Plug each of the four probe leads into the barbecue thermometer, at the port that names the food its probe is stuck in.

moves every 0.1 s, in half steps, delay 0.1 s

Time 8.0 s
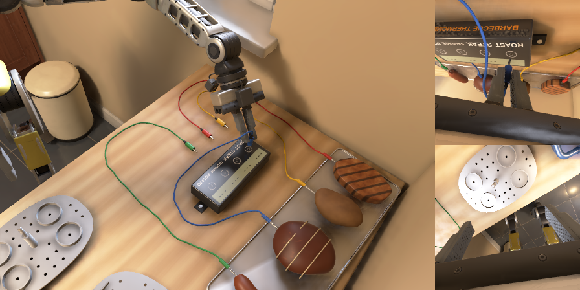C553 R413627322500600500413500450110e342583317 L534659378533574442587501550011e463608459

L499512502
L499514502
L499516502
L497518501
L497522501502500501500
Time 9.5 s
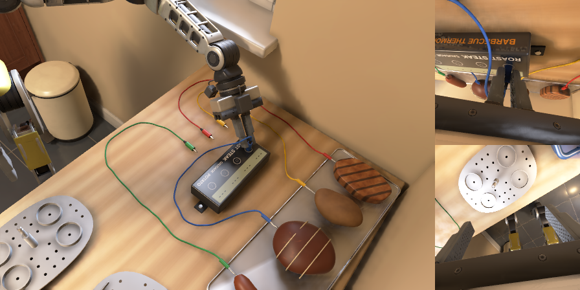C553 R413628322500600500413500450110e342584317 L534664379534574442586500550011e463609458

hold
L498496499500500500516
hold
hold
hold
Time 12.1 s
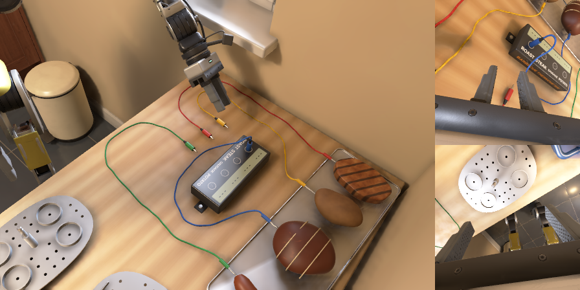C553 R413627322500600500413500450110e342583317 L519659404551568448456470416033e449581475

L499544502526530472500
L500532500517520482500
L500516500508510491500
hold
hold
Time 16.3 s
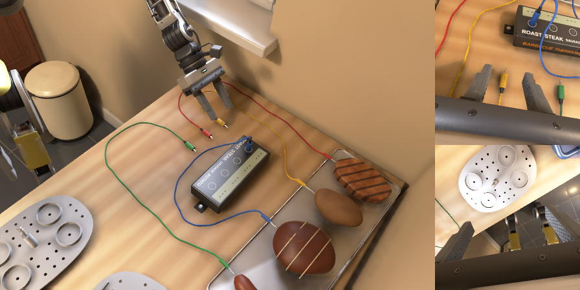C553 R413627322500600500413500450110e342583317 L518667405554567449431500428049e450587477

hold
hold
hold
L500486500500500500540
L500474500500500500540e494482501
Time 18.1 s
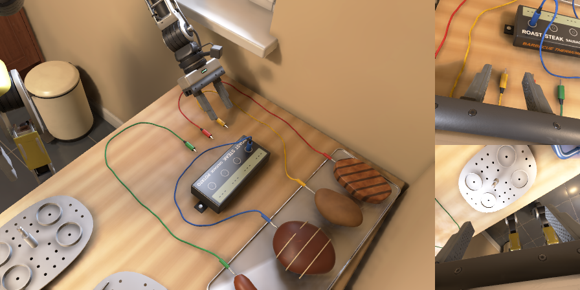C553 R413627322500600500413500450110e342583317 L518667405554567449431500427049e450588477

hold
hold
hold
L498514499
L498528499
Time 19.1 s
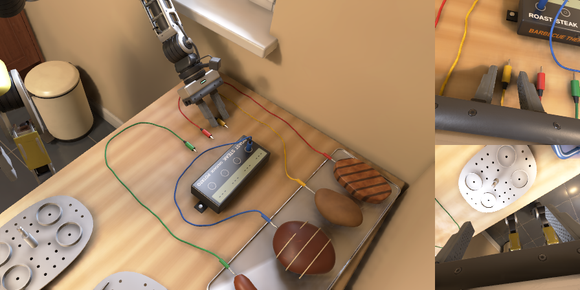C553 R413627322500600500413500450110e342583317 L518675405554567449431500427032e451595477

L500500500500500500468
L500500500
hold
hold
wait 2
L500482500
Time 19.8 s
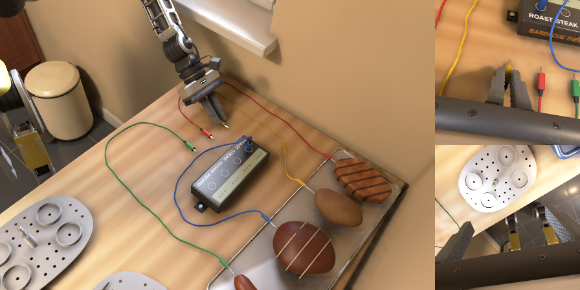C553 R413627322500600500413500450110e342583317 L518675405554567449431500427011e451595477

L501466496498496503500
L496462481486482517500
L495466465472468530500e502496497
L492472451462454542500e505512496
L491474443456446550500e511522491
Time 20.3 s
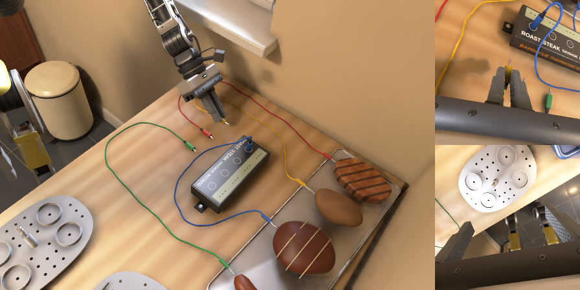C553 R413627322500600500413500450110e342583317 L517667400552568448446479418011e451591477

L490478440455442552500
L491476438455442552500
L490478440457442553500
L491476438457442555500
L491476438458440554500
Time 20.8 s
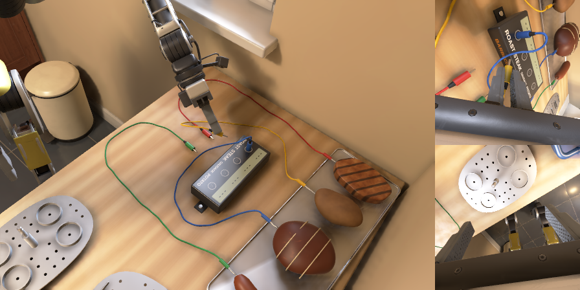C553 R413627322500600500413500450110e342583317 L514660384546570446514434426011e455597473

L490476440460438555500
L490476440460438555500
L490476440462440556500
L490478440462438556500
L491478438464438556500
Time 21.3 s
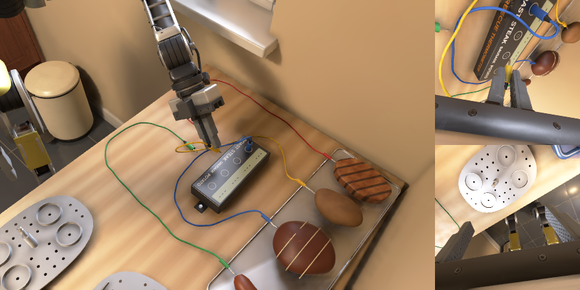C553 R413627322500600500413500450110e342583317 L512654367540573444578441479011e460602464

L493480439464438556500
L492488444467438555500
L497510459472446548500
L504532473477456540500
L506538487484470528500
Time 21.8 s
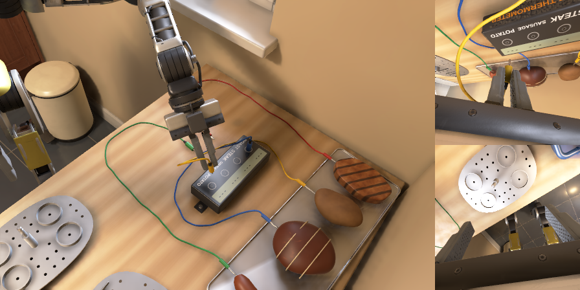C553 R413627322500600500413500450110e342583317 L510653353535574443591487539011e465607452

L505532493490482518500
L501516498495490507500
hold
L500500500500500500500
hold
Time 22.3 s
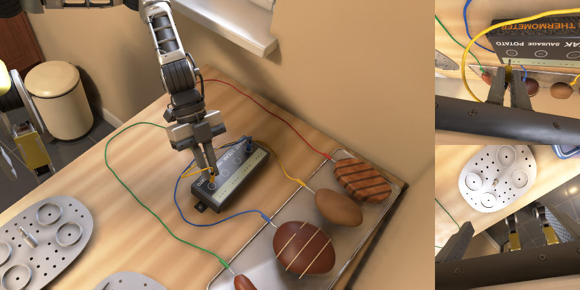C553 R413627322500600500413500450110e342583317 L511658352534574443586499550011e466609450

hold
hold
L500504500499500502500
L503510499
L503512499
L500512500
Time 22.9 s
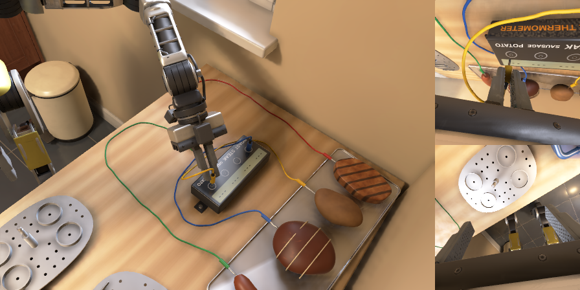C553 R413627322500600500413500450110e342583317 L512659352533574442586501550011e466610450

L499512502
L499514502
L499516502
L497520501
L497526501
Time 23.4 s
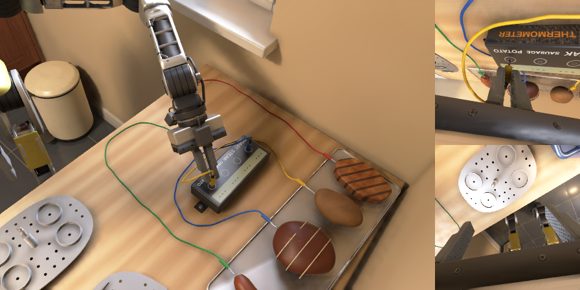C553 R413627322500600500413500450110e342583317 L511662352534574442586501550011e466610450

L497526501
L496526502
L496530502
L495532504
L496528502
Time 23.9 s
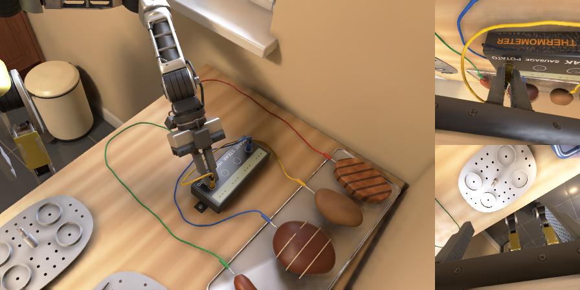C553 R413627322500600500413500450110e342583317 L511665352534573441586500550011e466611450

L497512501
L499500497
L499496497
hold
hold
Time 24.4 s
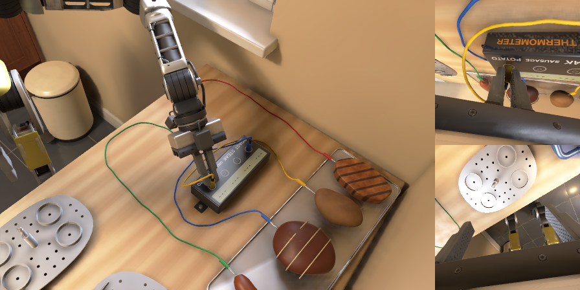C553 R413628322500600500413500450110e342584317 L512665352533575442586500550011e466611449

L498496499499500502516
hold
hold
hold
L498494506
L493480514
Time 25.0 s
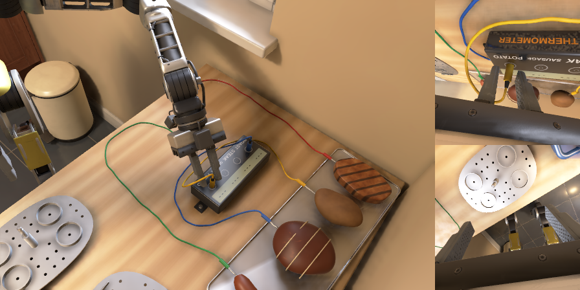C553 R413627322500600500413500450110e342583317 L511664352533575442586501550027e466611449

L487466525502504494506
L482458534505512489500
L481464538514528476500
L483484535524548458500
L486500534530560445500
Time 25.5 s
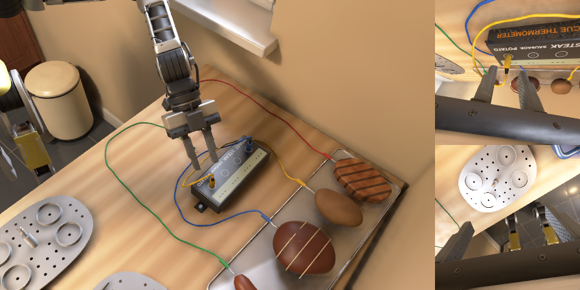C553 R413627322500600500413500450110e342583317 L508656359534574442591490541033e463606457

L487506533534564441500
L487504533536566440500
L487504533538566441500
L487506533539564439500
L487506533541564441500e486490527
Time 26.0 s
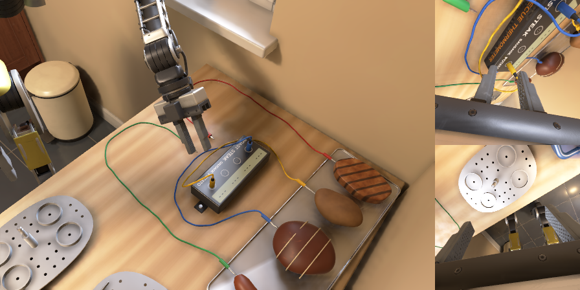C553 R413627322500600500413500450110e342583317 L504656367539572443580443483033e459601466

L487506533542564442500
L487504533542564442500
L487506533544562443500
L487504533544562443500
L488506531546562444500
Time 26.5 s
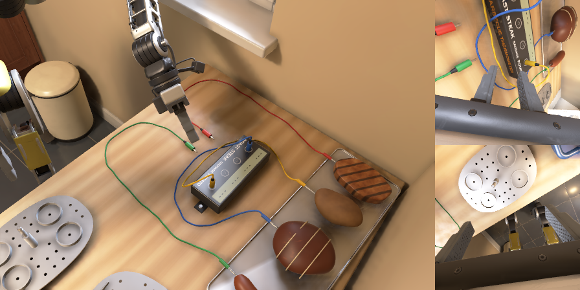C553 R413627322500600500413500450110e342584317 L501657377547570446507436423033e455597472

L488510531547562445500
L490522525545556448500
L494540515541550455500
L498548506531538465500
L501540503520524478500
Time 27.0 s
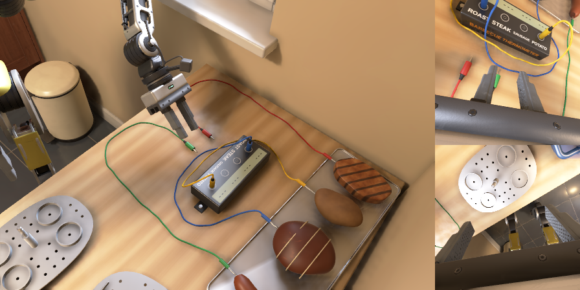C553 R413627322500600500413500450110e342584317 L498663384552568448441485421033e453592474

L500524500511514488500
hold
hold
hold
L500514500500498500500
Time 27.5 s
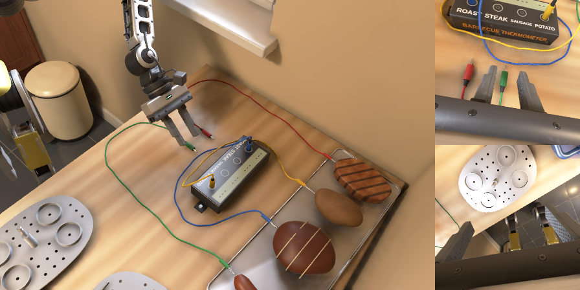C553 R413627322500600500413500450110e342584317 L498669384553567448430500428033e455594472

L499528502
L499530502500498500500
L502524501
L500514500
hold
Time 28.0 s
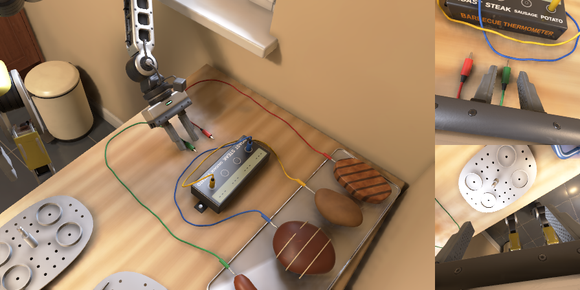C553 R413627322500600500413500450110e342584317 L498674384554567449431500427033e456597471

hold
L500500500500500500468
hold
hold
hold
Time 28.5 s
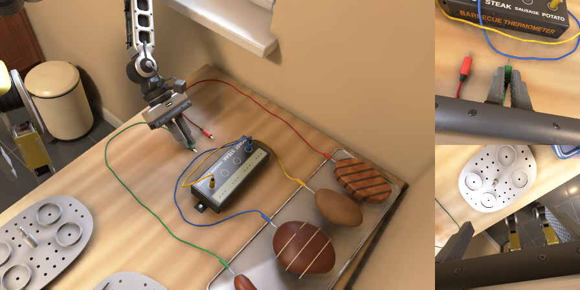C553 R413627322500600500413500450110e342584317 L498675384554567449431500427011e456597470

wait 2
L500480500499498502500
L502462497497494505500
L510458490481478521500
L516466480464458538500e497506508
L524470475454444549500
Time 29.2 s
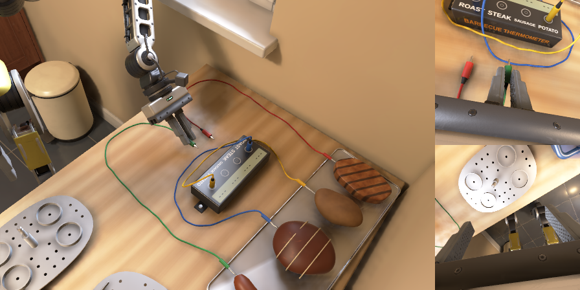C553 R413627322500600500413500450110e342584317 L498670384553567449434495425011e455595472

L524472473451440554500
L525474471452438556500
L525474471453436558500
L525474471453434558500
L524474473455434559500
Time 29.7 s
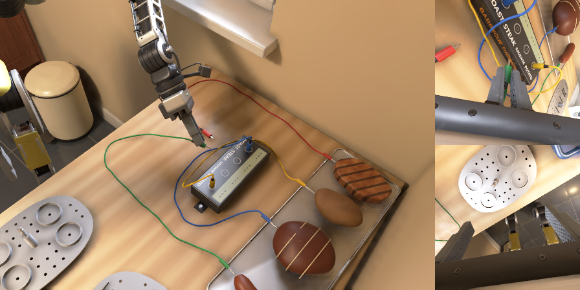C553 R413627322500600500413500450110e342584317 L505661376547570447504438422011e457599470

L524474473455434559500
L526474472456434560500
L525474471458434561500
L525474471459432559500
L524476473459432559500
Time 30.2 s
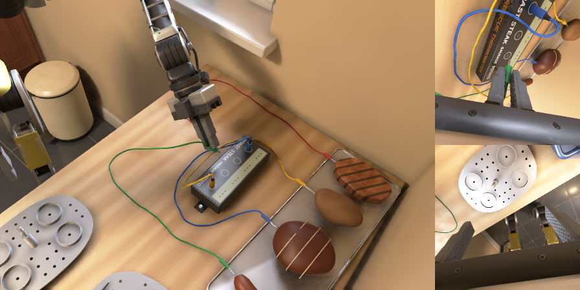C553 R413627322500600500413500450110e342584317 L512654368541573445576439476011e461602464

L525482474462434559500
L523504477467440555500
L518530481473448547500
L511540488480462532500
L506532495489478519500
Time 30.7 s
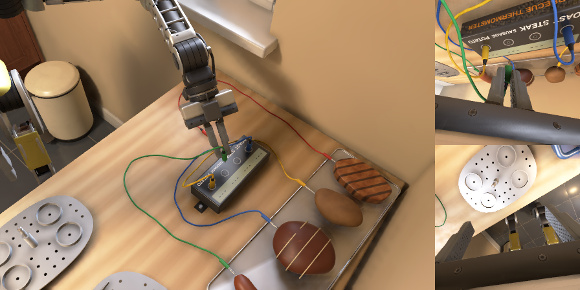C553 R413627322500600500413500450110e342584317 L518653362535574443591488540011e464606456

L503518499496490509500
L500506500
hold
hold
L500500500
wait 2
L500506500499500502500
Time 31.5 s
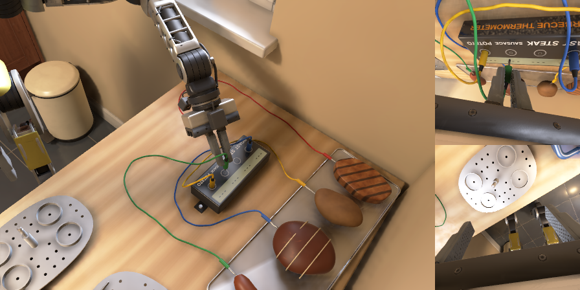C553 R413627322500600500413500450110e342584317 L519658361534575443587498550011e464608454

L501510498
L501512498
L500512500
L499514502
L499514502
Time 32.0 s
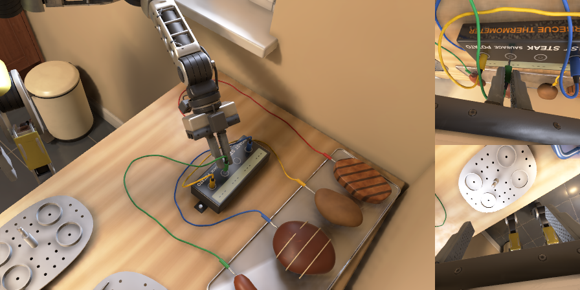C553 R413627322500600500413500450110e342584317 L519660361534575442587499550011e465608454

L499516502
L497518501
L497522501
L496524502
L495526504
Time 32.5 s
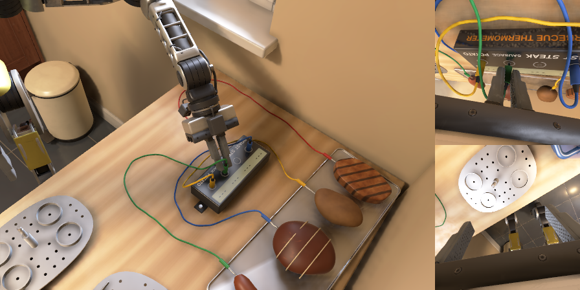C553 R413627322500600500413500450110e342584317 L519663361535574442586499550011e464609454

L495530504502500504500
L495532504
L495530504
L497512501
L498500499
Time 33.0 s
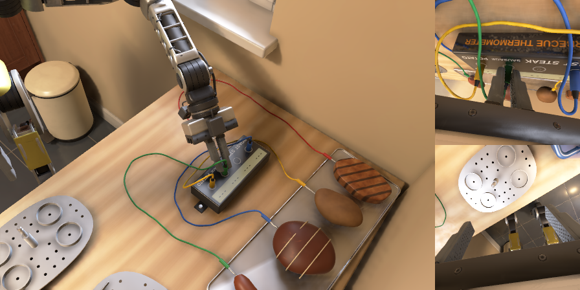C553 R413627322500600500413500450110e342584317 L519665361535572440586499551011e464609454

L498496499
L498496499
hold
hold
L498496499500500500516
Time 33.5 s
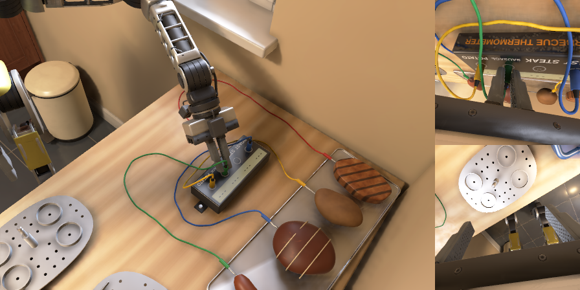C553 R413627322500600500413500450110e342584317 L519665361534574442586500550011e465609454

hold
hold
hold
L501500503
L495486511
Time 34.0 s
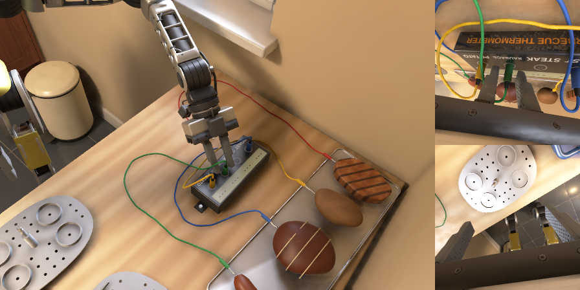C553 R413627322500600500413500450110e342584317 L519664361534574442586500550027e465609454

L488472521501502498506
L484460530505508493500
L483460535509518484500
L484474538518536466500
L487492537528554452500
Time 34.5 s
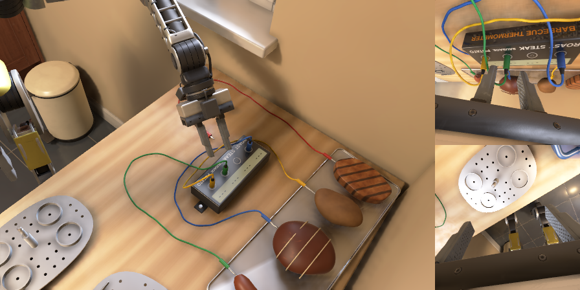C553 R413627322500600500413500450110e342584317 L515656368535574442590489541033e462604461

L491502535534564443500
L493504534535566442500
L492506536538566441500e485490529
L491506535540564442500e482488526
L492504533540564442500e482484526
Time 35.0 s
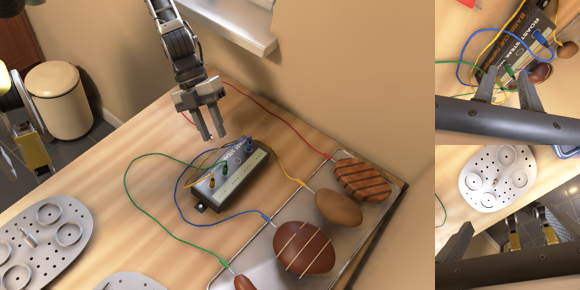C553 R413627322500600500413500450110e342584317 L513656377540572444580442483033e457599469

L490508536542564442500e481478524
L491504535542564442500
L491504535544564443500
L493504534544562443500
L492506536546562444500
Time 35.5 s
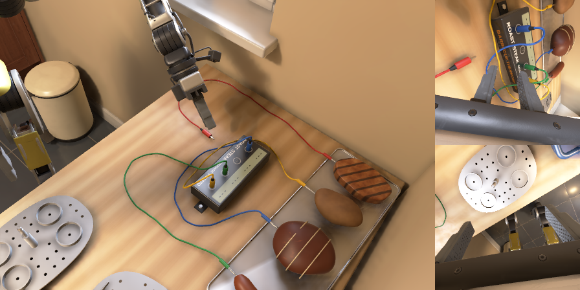C553 R413628322500600500413500450110e342583317 L510657387547570446507437423033e452593475

L491510535547562445500
L493514532546560447500
L495532521543552452500
L498546511535544459500
L499544502524532473500
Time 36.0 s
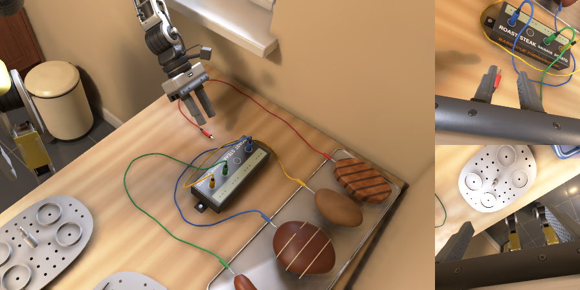C553 R413627322500600500413500450110e342583317 L508663395553568448442485420033e449588477

L501532503516518484500
L499516502508508491500
hold
hold
hold
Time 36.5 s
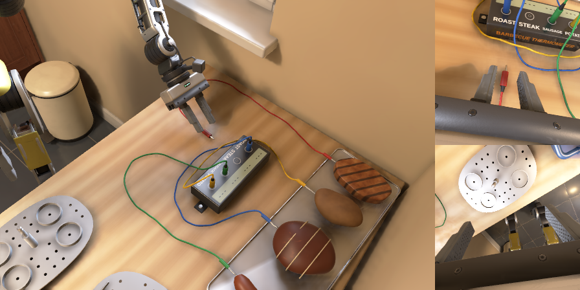C553 R413627322500600500413500450110e342583317 L508669395554567449431500428033e451591476

L502514501
L502528501
L501530498
L498524499
L500514500
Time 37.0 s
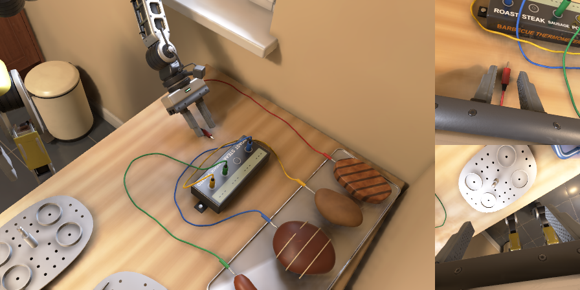C553 R413627322500600500413500450110e342583317 L509674395554567449431500428033e452594475

L500506500
hold
L498500499500498500468
hold
hold
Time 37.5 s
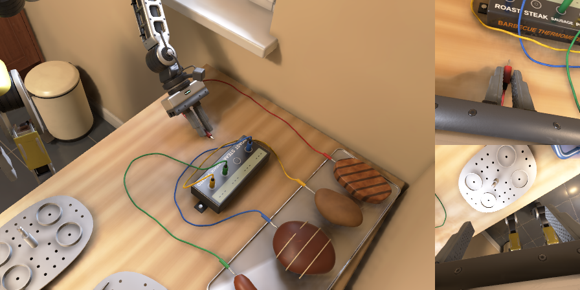C553 R413627322500600500413500450110e342583317 L508675395554567449432500427011e453595475

hold
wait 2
L502482501
L503466499498496503500e489486512
L506462492486482517500
L511466484470466533500
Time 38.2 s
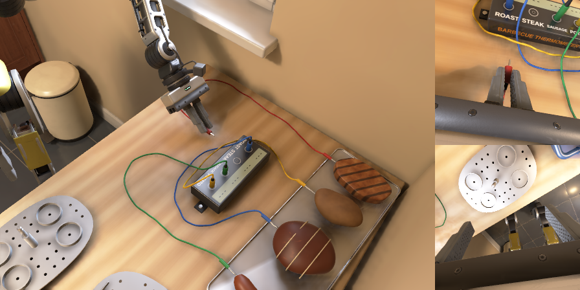C553 R413627322500600500413500450110e342583317 L509671395554567449433499426011e452593476

L517472478461454543500
L519474472456446550500
L518476471455442552500
L519476472454442553500
L519476472455442554500
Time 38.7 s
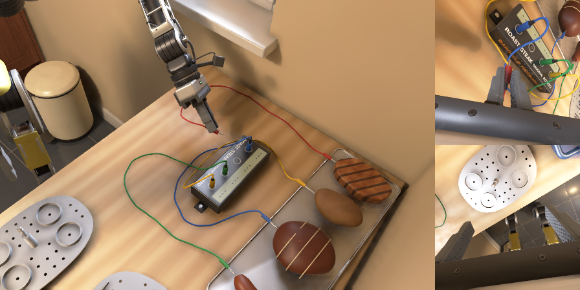C553 R413627322500600500413500450110e342583317 L513663389549569447479451416011e453594474

L519478472458442554500
L520478470460440555500
L519476472460440555500
L519476472463440554500
L519478472463440554500
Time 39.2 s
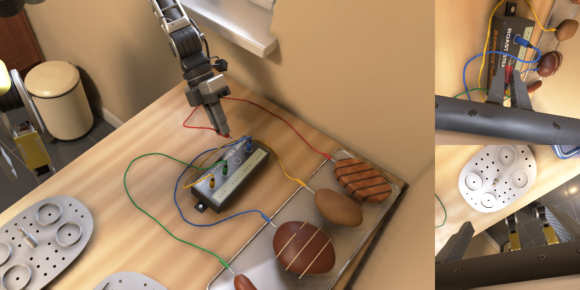C553 R413627322500600500413500450110e342583317 L518656380542572445558432455011e457598470

L518478471464438556500
L519476472464438556500
L519480472464438556500
L518488474467440555500
L516512477473448550500
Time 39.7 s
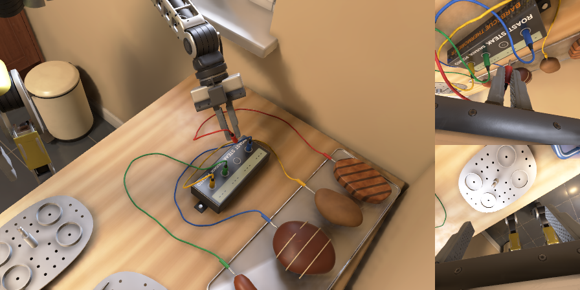C553 R413627322500600500413500450110e342583317 L523651373537573443592464513011e461602463

L513534485477456540500
L508540491484468528500
L505530496491482516500
L502516497497492508500
hold
